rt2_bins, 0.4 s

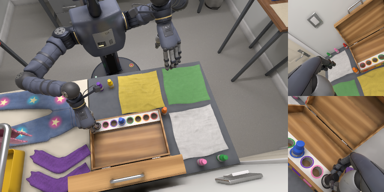R 623 -196 78, 2 2 -100, 100 0 2, 13, tips 15 33 124, 24 60 125, 6 61 125, -10 43 56, -22 42 51. L 541 189 334, 0 0 -100, -100 0 0, 96, tips 15 12 123, 21 -106 124, 4 -106 125, -13 -107 122, -28 -104 102. Base. Camera 907 -32 863, -39 14 -91, 37 93 -1

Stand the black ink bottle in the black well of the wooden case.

0 128 128 128 128 128 128 218 127 116 131 129 135 130 128 136 130 128 128 128 128 128 128 128 128 128 128 128 128 0 128 128 128 128 128 128 128 128 128 128 128 128 128 128 128 128 128 128
